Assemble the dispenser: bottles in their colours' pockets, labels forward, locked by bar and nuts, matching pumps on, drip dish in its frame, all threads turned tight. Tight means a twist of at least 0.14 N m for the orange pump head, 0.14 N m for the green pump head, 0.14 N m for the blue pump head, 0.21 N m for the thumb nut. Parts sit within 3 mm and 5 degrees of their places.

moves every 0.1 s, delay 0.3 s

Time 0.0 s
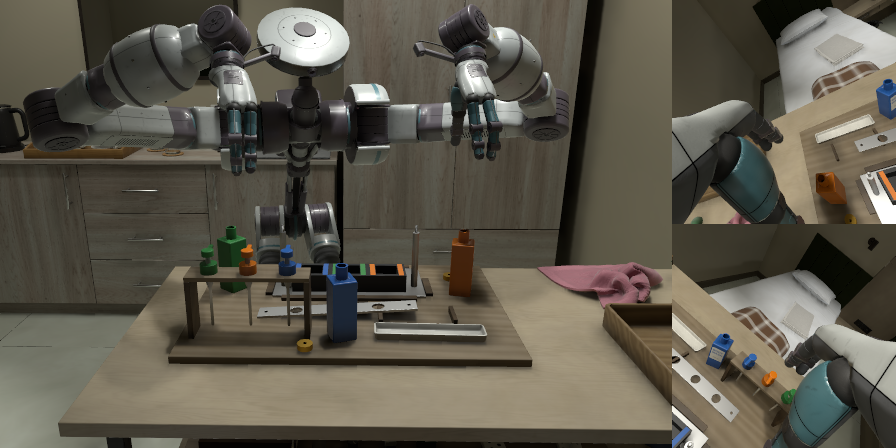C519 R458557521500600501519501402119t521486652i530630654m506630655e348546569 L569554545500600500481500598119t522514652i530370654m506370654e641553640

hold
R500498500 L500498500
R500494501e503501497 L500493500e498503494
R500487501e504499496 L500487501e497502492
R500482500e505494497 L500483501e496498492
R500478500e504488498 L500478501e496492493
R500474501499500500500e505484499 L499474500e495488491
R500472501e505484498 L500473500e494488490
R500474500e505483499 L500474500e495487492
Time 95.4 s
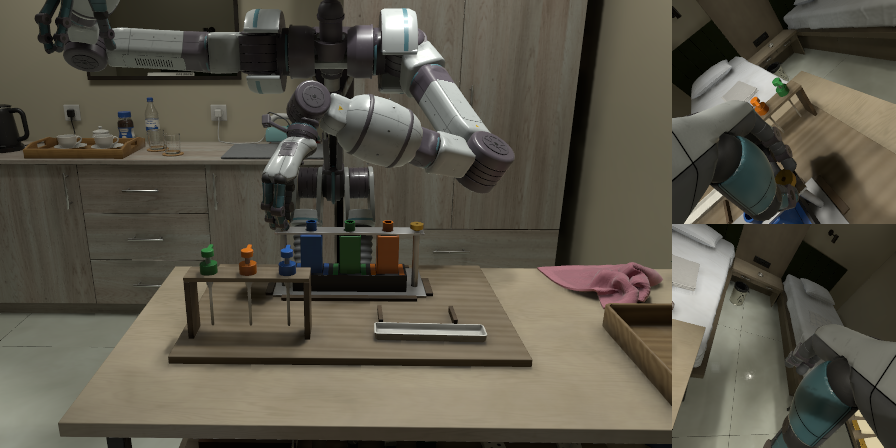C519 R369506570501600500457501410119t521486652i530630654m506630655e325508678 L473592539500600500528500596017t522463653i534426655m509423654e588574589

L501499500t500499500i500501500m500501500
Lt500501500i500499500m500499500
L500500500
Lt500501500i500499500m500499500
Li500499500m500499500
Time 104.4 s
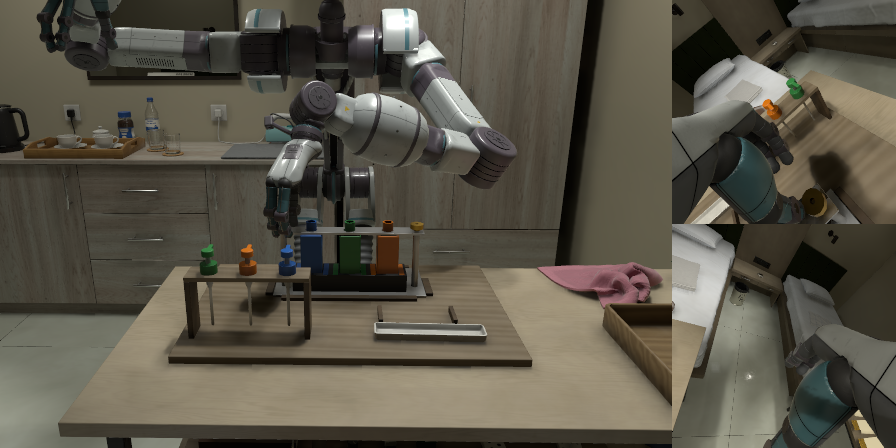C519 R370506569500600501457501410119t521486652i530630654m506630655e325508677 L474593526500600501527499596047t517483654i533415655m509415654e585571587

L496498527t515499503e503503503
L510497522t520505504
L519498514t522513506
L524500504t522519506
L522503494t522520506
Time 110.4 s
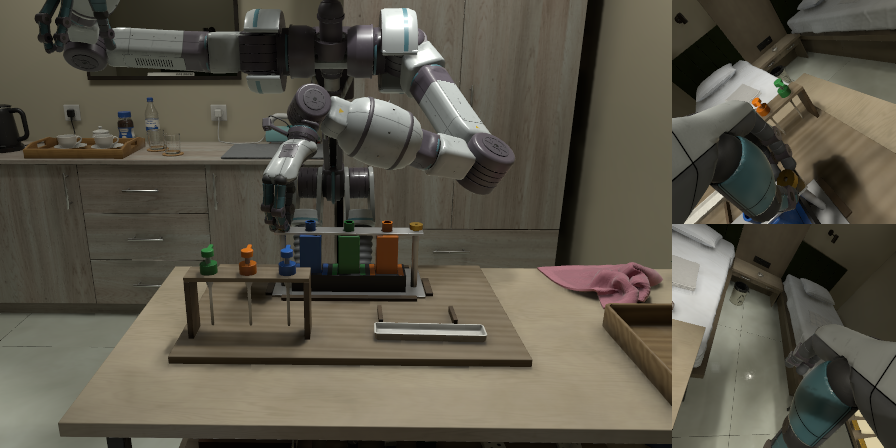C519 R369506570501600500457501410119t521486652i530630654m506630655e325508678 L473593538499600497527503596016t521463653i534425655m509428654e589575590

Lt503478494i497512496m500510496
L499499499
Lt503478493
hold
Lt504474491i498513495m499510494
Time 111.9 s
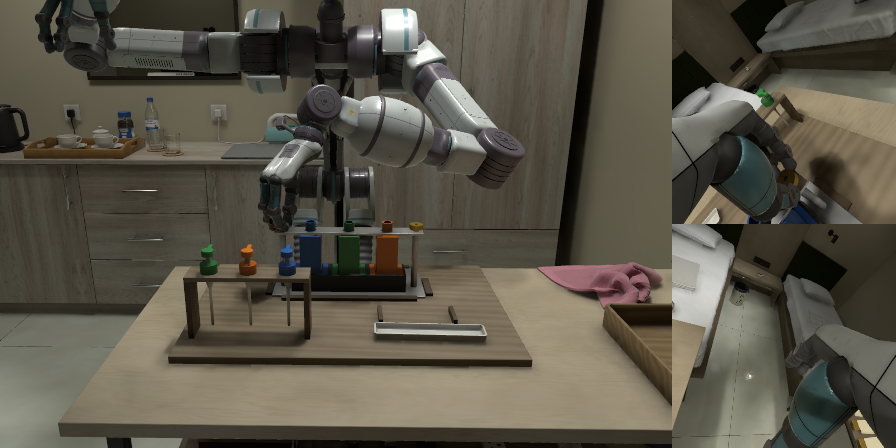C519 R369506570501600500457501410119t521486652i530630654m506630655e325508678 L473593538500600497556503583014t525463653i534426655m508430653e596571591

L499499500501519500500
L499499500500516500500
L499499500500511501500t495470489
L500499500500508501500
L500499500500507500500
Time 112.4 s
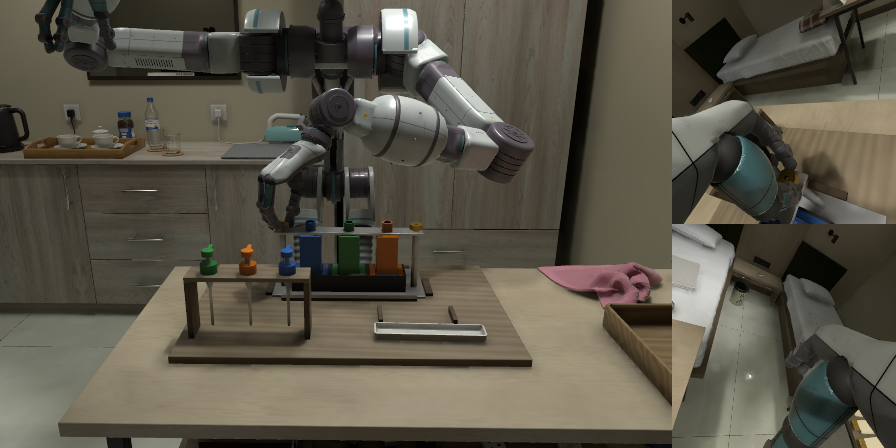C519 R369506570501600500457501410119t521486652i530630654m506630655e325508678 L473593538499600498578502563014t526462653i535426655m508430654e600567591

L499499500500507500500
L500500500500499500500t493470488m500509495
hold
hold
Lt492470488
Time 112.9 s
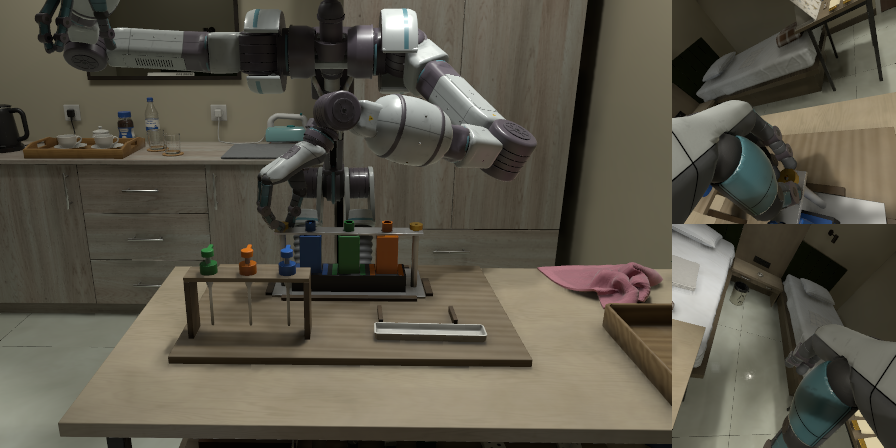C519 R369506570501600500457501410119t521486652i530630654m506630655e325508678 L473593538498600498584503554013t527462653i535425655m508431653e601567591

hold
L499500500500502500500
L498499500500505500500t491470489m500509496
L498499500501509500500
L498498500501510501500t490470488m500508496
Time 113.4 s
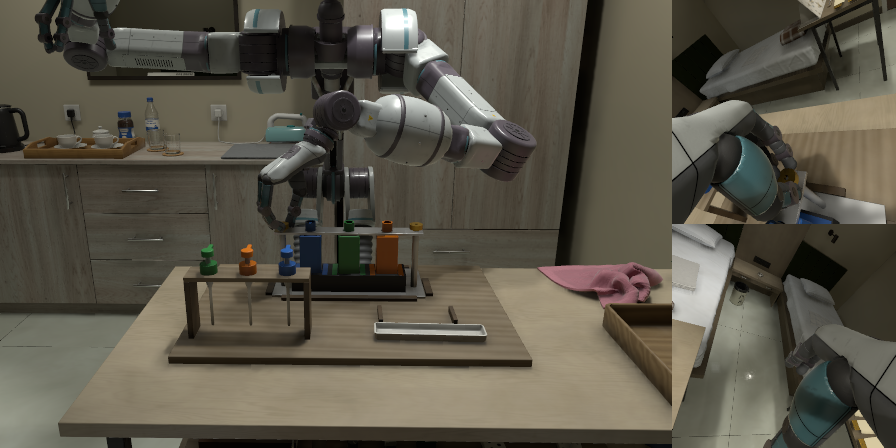C519 R369506570501600500457501410119t521486652i530630654m506630655e325508678 L473593538498600498583503556013t527462653i535425655m508430653e601567591

L498498500500511501500
L499498500499511501500
L499498500500510500500
Lt489470488
hold
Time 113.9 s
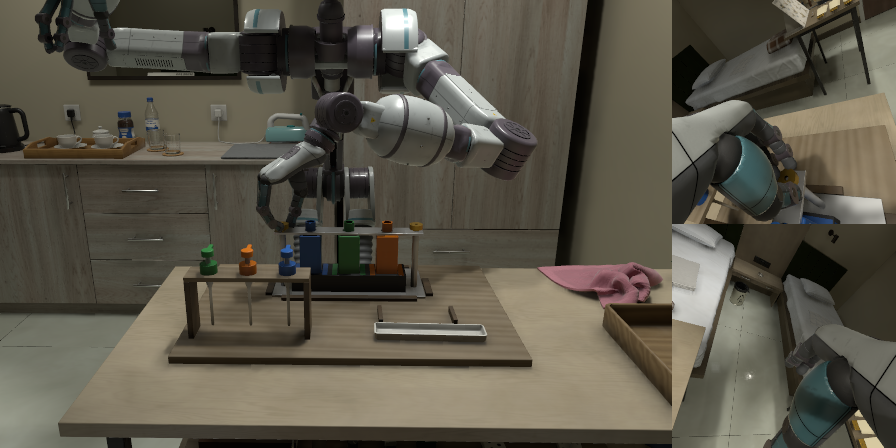C519 R369506570501600500457501410119t521486652i530630654m506630655e325508678 L473593538498600499590503544014t526462653i535426654m509430653e601566590

hold
Lt497475491i496516494m500508496
Lt495488497i498507498m500504499
L499498500500502500500t500501500i501500500m500501500
L499498501i500499500m500499500
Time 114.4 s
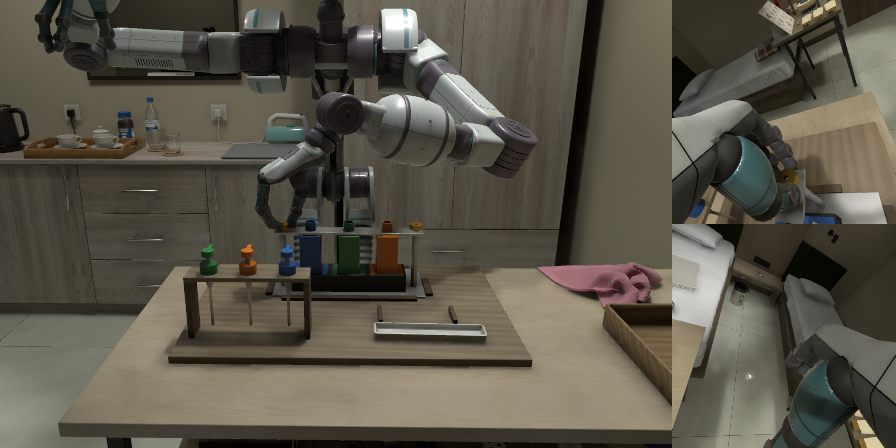C519 R369506570501600500457501410119t521486652i530630654m506630655e325508678 L473593538498600499592502539014t524462653i535425655m509430654e601565590

Li500499500
Lt499500500m500498500
Lt499501500i500498500m500497500
L499499501t498504500i500494500m500492500
Lt497508499i499491499m500485499
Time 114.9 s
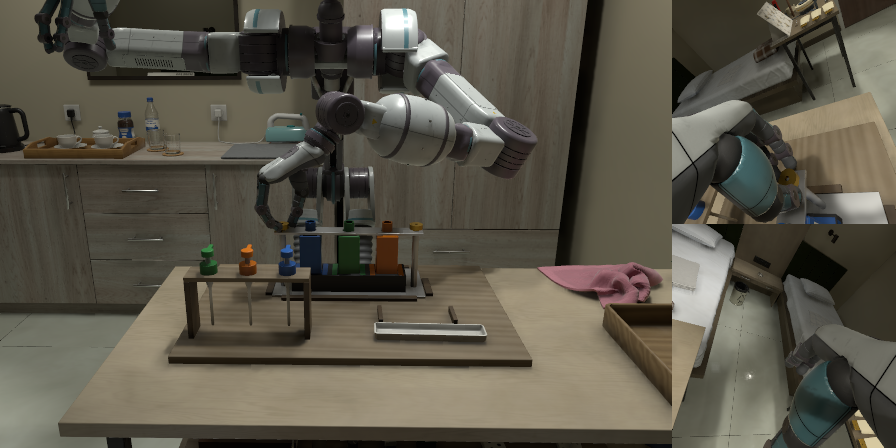C519 R369506569501600500457501410119t521486652i530630654m506630655e325508678 L473593538498600499593502538018t526465653i535423655m508429654e601565590

Lt496507500i499492500m501483500
Lt497503500m501492501
Lt499499500
Lm500503500
Lt500498500
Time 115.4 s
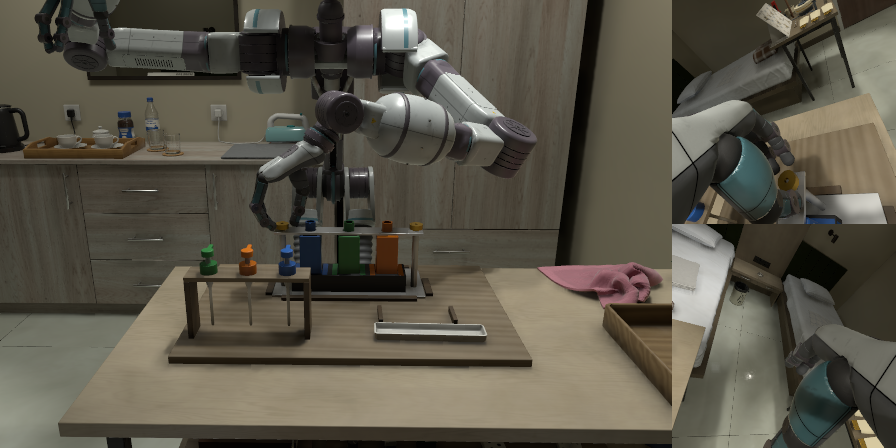C519 R369506570501600500457501410119t521486652i530630654m506630655e325508678 L473592538498600499593502537039t522473653i534415654m509412654e601565590

hold
hold
L499485499500498500500t500502500i500498500m500497500
L497472495500494500500t500506500i500494500m500494500
L490467483500481500500t500507500i500493500m500493500
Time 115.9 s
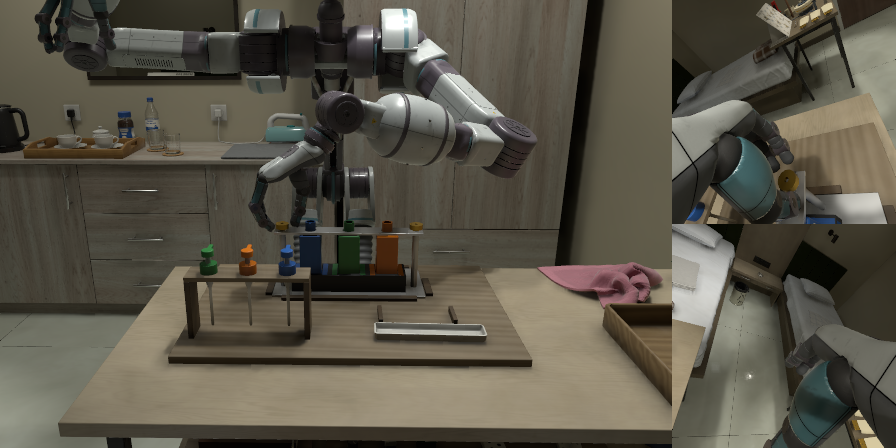C519 R369506570501600500457501410119t521486652i530630654m506630655e325508678 L473592538498600499593502537036t522470653i534414655m509414654e601565590

L483476472501468500500
L478485464501460500500e463492481
L477492462501457499500e456494480
L477497462500456499500e449496481
L477500462499456499500e443497483
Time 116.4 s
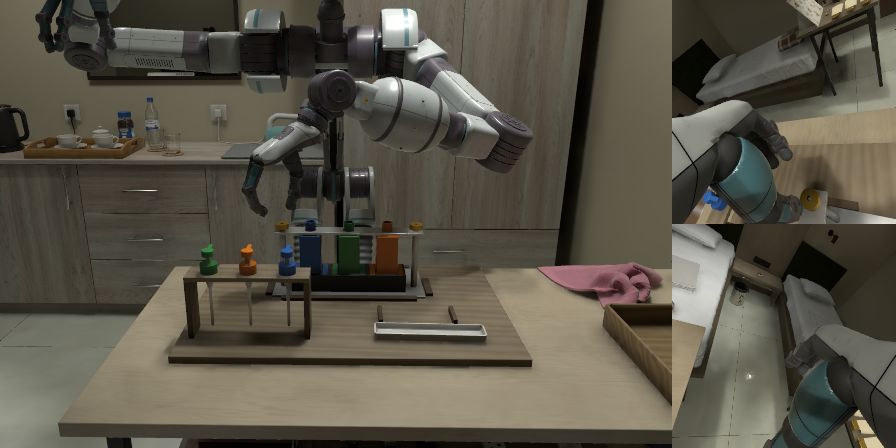C519 R369505570500600500457501410119t521486652i530630654m506630655e325508678 L468580530497600500576502565049t522477653i534407655m509407654e591560583

L477500462499456499500e437494485
L477501463499456498500e432491487
L477501463499456498500e428488489
L477501463499457498500e424485493
L478503464499459498500e427473494
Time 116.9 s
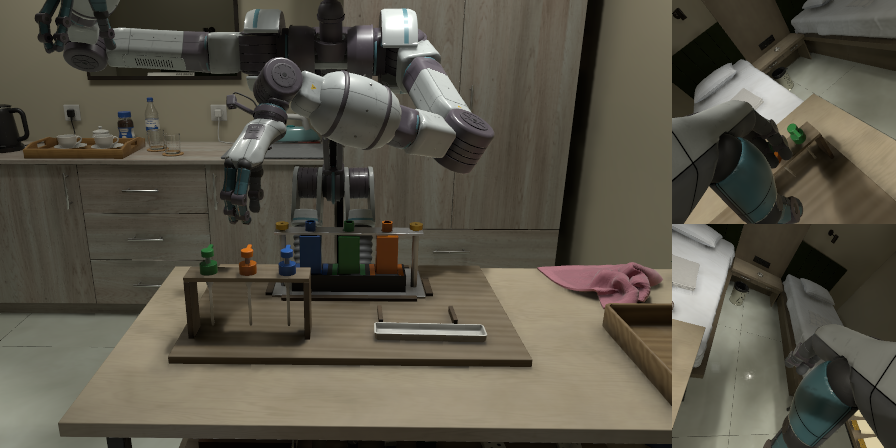C519 R369505570500600500457501410119t521486652i530630654m506630655e325508678 L457579511498600501509499600050t522477653i534406655m509406654e562557575

L479504467499462498500e432457494
L484509474499469498500e446458496
L490513482499478499500e460471500
L496513490499488500500e478488502
Le492495501
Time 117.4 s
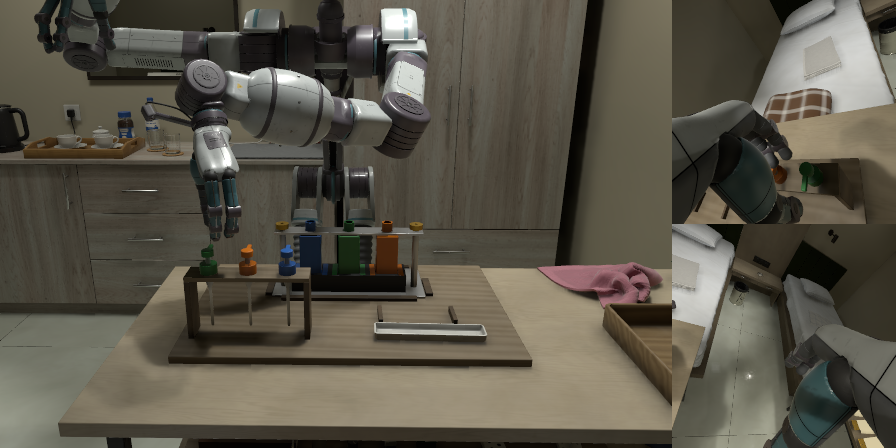C519 R369506570500600501457501410119t521486652i530630654m506630655e325508678 L446581493499600501441499581050t522477653i534406655m509406654e527542572

L500501499
hold
L500501500t500497500i499502500
L500506501t500494500i499505500m500504500e503499499
L502514501500501499500t500494500i500506500e506497498
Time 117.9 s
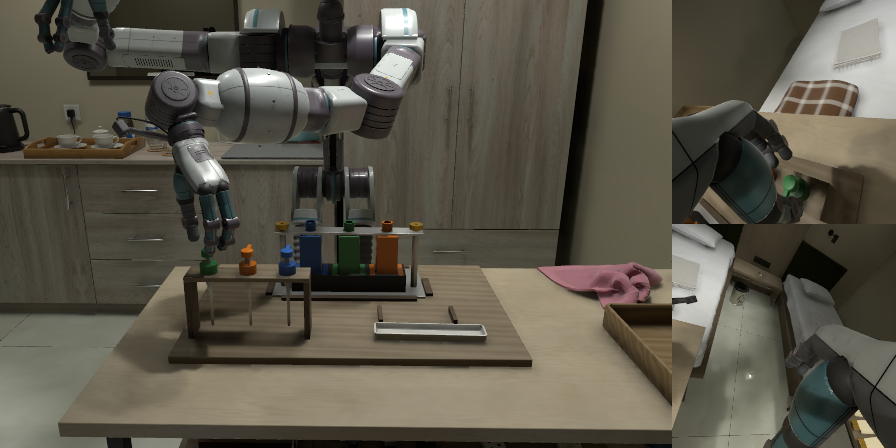C519 R369506570501600500457501410119t521486652i530630654m506630655e325508678 L444584489499600500430499571050t522477653i534406655m509406654e521539572

L502519501t500495500i500506500m500504500e506496498
L502520500500501500500t500496500i500506500m500504500e505496498
L501518500t500497500i500506500m500504500e504495498
L500517500t499496500i500506500m500504500e503494499
L500511500t499496500i500506500m500504500e501495499
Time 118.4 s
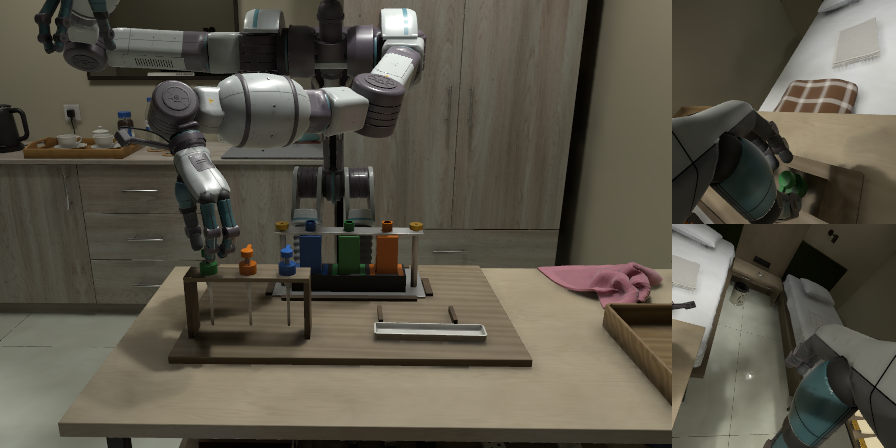C519 R369506570501600500457501410119t521486652i530630654m506630655e325508678 L444590489501600500430500572038t522471653i534413655m509411654e523538571

Lt500496500i500506500m500504501
Lt500496500i500506500m500504501
Lt500501500i500501500m500505500
Lm500506499
Lm500506499
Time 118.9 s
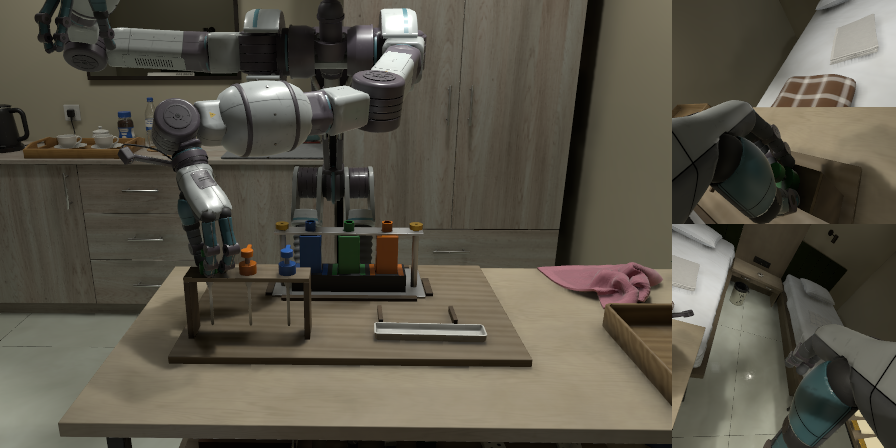C519 R369506570501600500457501410119t521486652i530630654m506630655e325508678 L445596489500600500431500572027t521467653i534421655m509417655e524536571

Lm500505500
Lt501496499i500503499m500501500
Lt501487497i499507498m500503498
Lt502480495i499510497m499506497
hold
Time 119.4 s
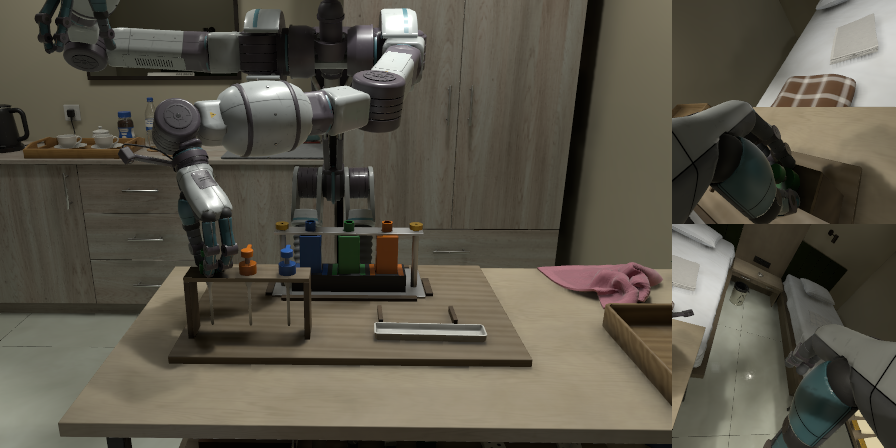C519 R369506570501600500457501410119t521486652i530630654m506630655e325508678 L445596489500600500431500572025t521468653i534422655m509423655e524536571

Lt501485496
L500499500
L500488500
L500472500e503476495
L500454500e504464493
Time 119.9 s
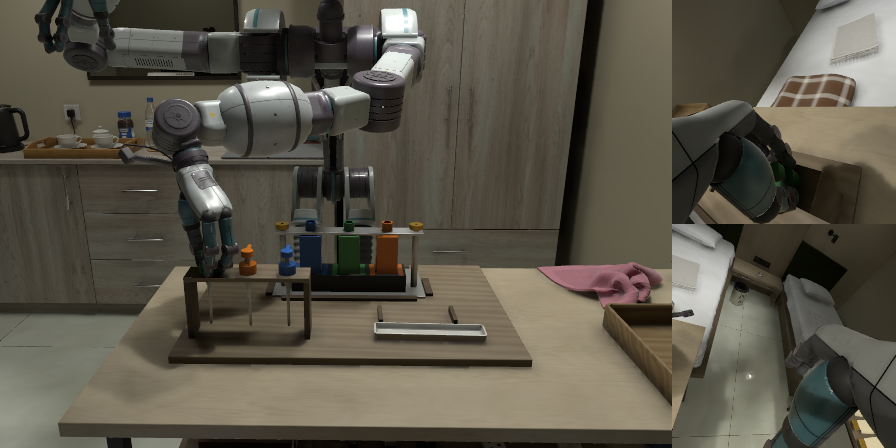C519 R369506570501600500457501410119t521486652i530630654m506630655e325508678 L445596489500600500431500572021t521465653i534423655m508423654e524536571

L500442500t502485496m500507497e505457495
L501437501e504453496
L503434502e507453498
L513441510e520454497
L526450520e537459495
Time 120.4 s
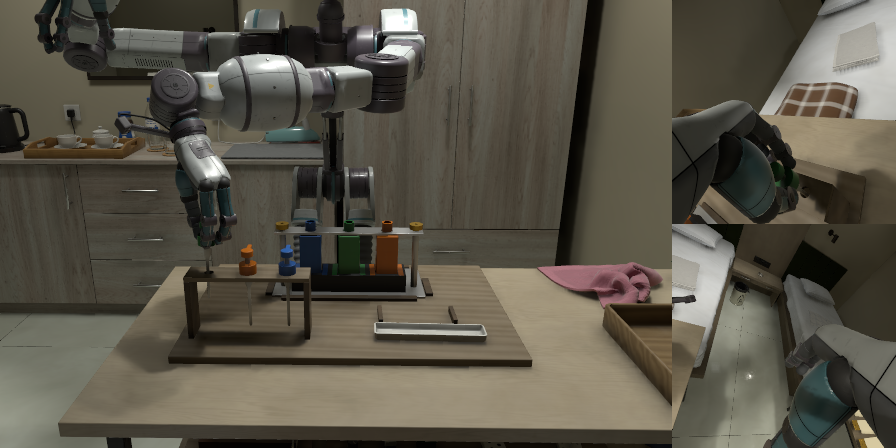C519 R369506570501600500457501410119t521486652i530630654m506630655e325508678 L445576489500600500431500572021t521464653i534423655m509423654e526518568

L540463528t502482496i498511497m500508497e553461496
L548478535500500500500t502480494i498512496m500509496e562459500
L552490538t502479494m499510496e564457505
L553499540e561465508
L552505540e557470511
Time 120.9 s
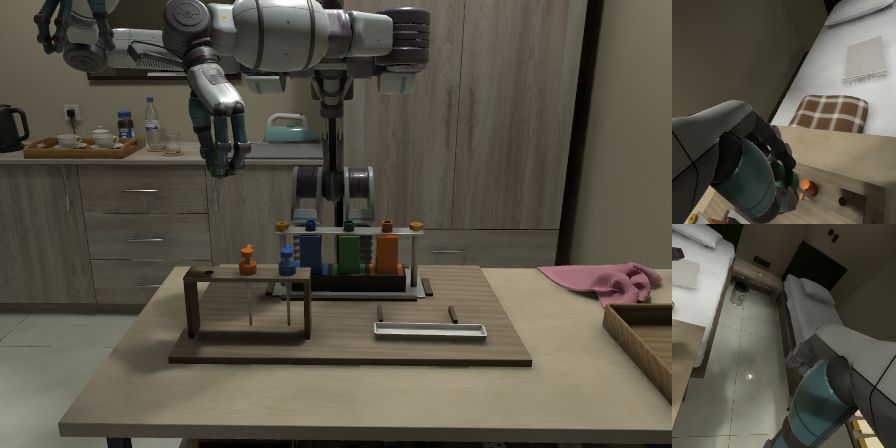C519 R368506570501600500457501410119t521486652i530630654m506630655e325508678 L456551498500600499431501572021t521465653i534424655m509423654e546497567

L552507540501500499500e554468515
L552509540e549467518
L553508540e549478518
L552510540502499499500e551491517
L550513538e549501516
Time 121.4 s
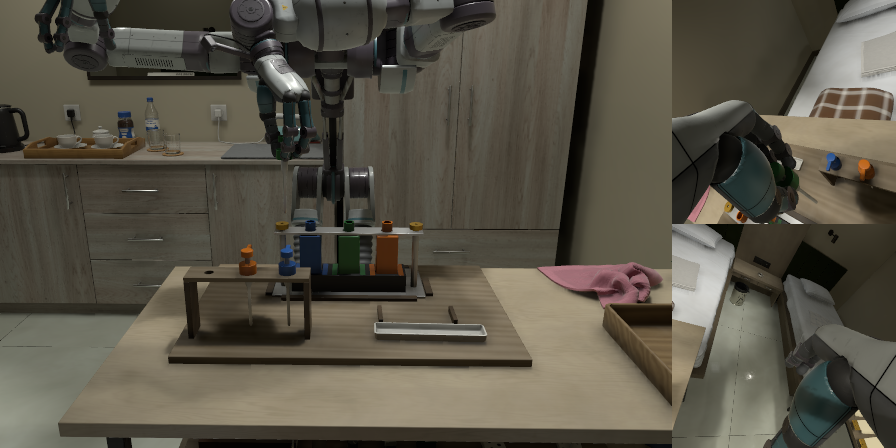C519 R369506570501600500457501410119t521486652i530630654m506630655e325508678 L483551519500600497431503573020t521464653i534424655m508424654e575479573

L539515529501500499500
L526519519
L512516510
Lt502481495m500508497
Lt502486497i498508498m500506498
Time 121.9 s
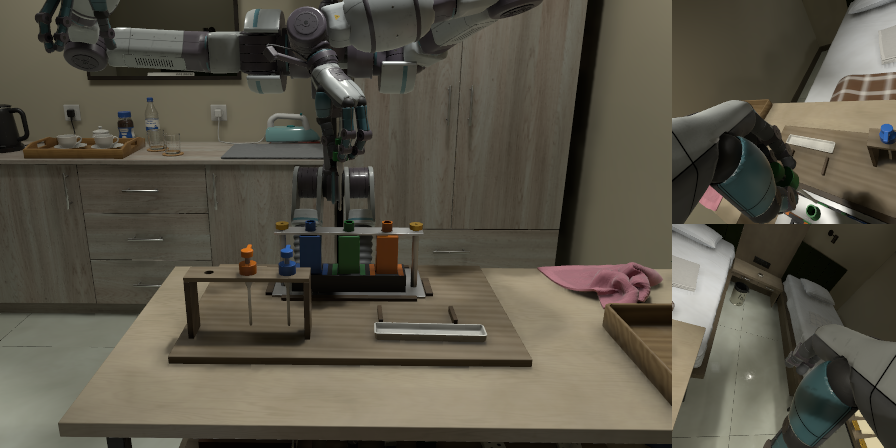C519 R369505570501600500457501410119t521486652i530630654m506630655e325508678 L506557536501600497431503572020t521464653i534424655m508424654e597478581

hold
L501501500
L501506499t502485496i498509497
L500512499500500499500
L500521499
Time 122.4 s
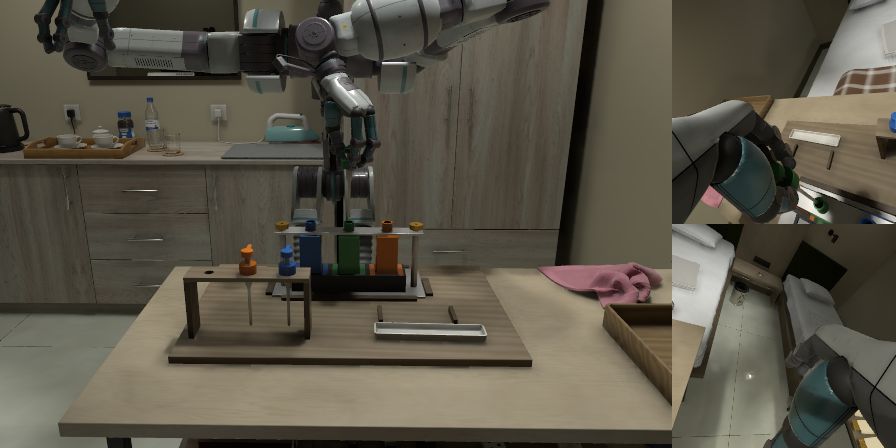C519 R368506570501600500457501410119t521486652i530630654m506630655e325508678 L508560538502600498431503572021t521465653i534424655m509423654e598479581

L500527499e496511495
L500532499e495515494
L499532500e496516494
L500532501e496518494
L500532501e497516495
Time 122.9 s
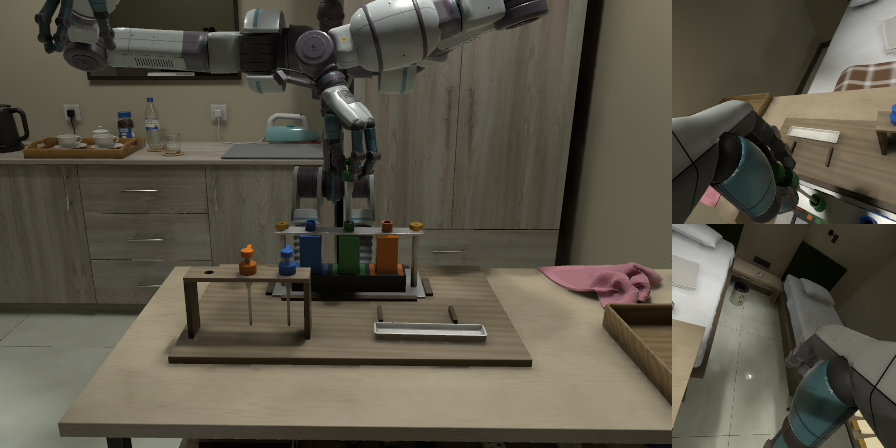C519 R369506570501600500457501410119t521486652i530630654m506630655e325508678 L508571537503600498431503572021t521465653i534424655m509423654e596485578

L500528500
L500521499t502484496m500507497
L500514501
Lt502485496m500506497
L500499500
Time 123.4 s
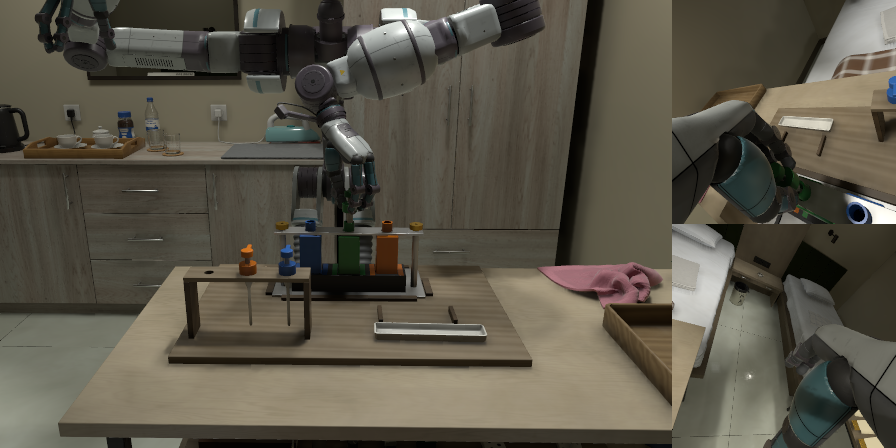C519 R369505570501600500457501410119t521486652i530630654m506630655e325507678 L508584537503600498431503572021t521465653i534424655m509423654e594493576

hold
hold
L500501500500500501500
L501503500
L501505500500500501500
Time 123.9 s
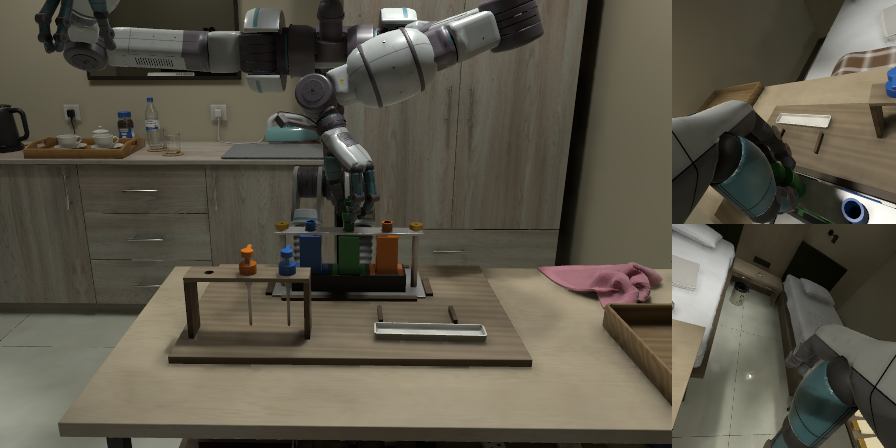C519 R369506570501600500457501410119t521486652i530630654m506630655e325507678 L508587538502600498431503572021t521465653i534424655m509424654e594494576

L501506500
L500506500
L500506500t501484496
L500500500t502482495i498510497m500507497
hold
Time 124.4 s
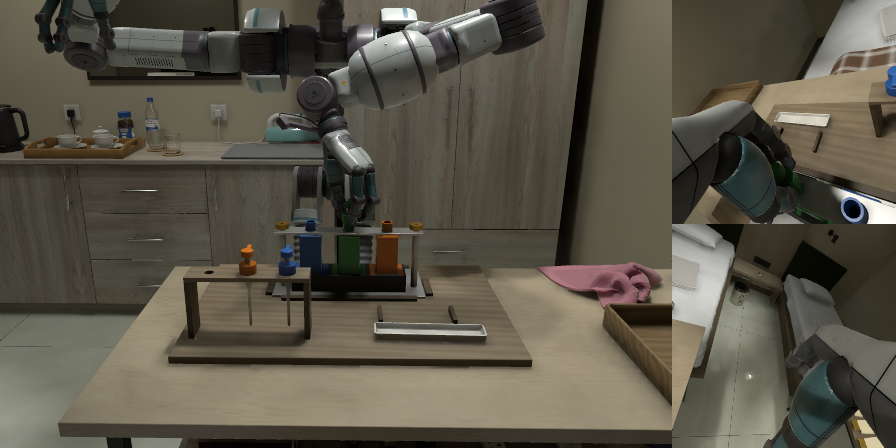C519 R369506570501600500457501410119t521486652i530630654m506630655e325507678 L508589537501600498431503572021t521465653i534424655m509424654e595495576

hold
hold
hold
hold
L500500499t502486496i499509497m500506498
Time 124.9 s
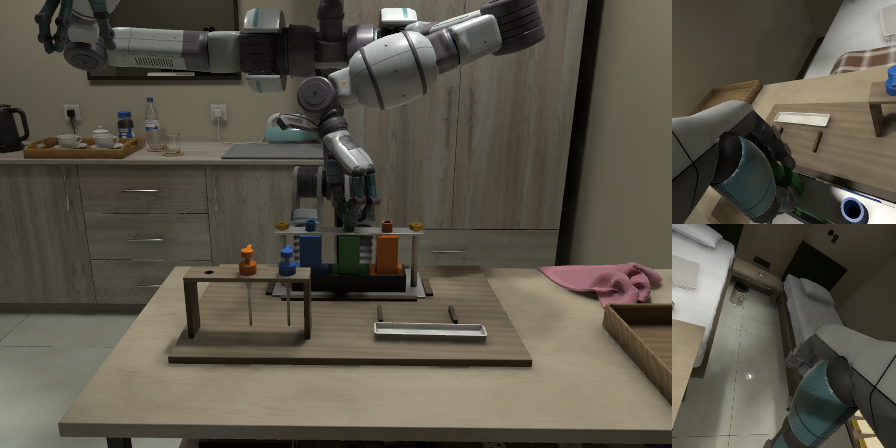C519 R369506570501600500457501410119t521486652i530630654m506630655e325508678 L508589537501600498431502572021t520465653i533424655m509423654e595495576

L500501497
L501501497
L502500499
L503500501t502482496m499507498
L502501502t503480495i498510497m499508497
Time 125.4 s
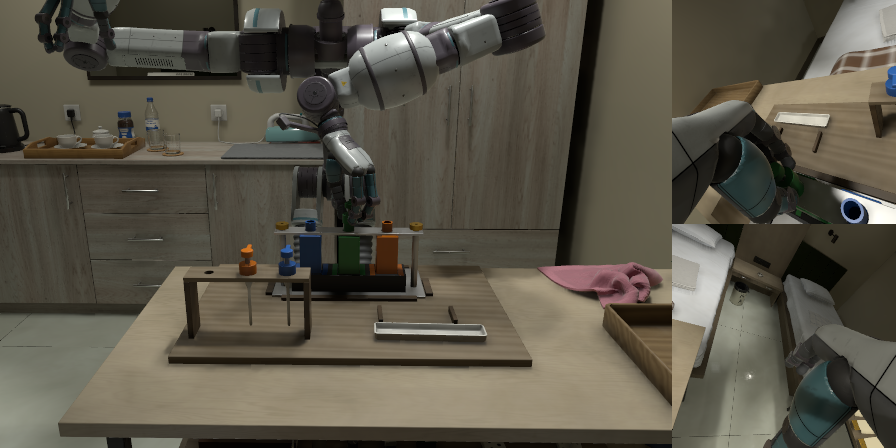C519 R369506570501600500457501410119t521486652i530630654m506630655e325507678 L508589537501600498431502572021t520465653i534424654m509423654e595496576

L501501503t503478494i498511497
L500501503i498511496m500508496
L499501503i498512496
L498501502t502479494
L497501501
